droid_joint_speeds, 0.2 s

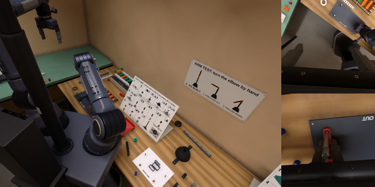R joints -52 85 -21 82 16 30 63, 398 123 33, 0 0 -100, 50 86 0, 14. L joints 4 10 -4 72 -19 95 -10, 426 375 519, 0 0 -100, 0 -100 0, 110. Torso joints 576. Base. Camera -290 -400 930, 74 18 -65, 31 -94 10

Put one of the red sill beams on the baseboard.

[0.03, 0.07, 0.01, -0.04, 0.00, -0.03, 0.00, 1.00, 0.00, 0.00, 0.00, 0.00, 0.00, 0.00, 0.00, 0.00, 0.000, 0.000, 0.000, 0.00]
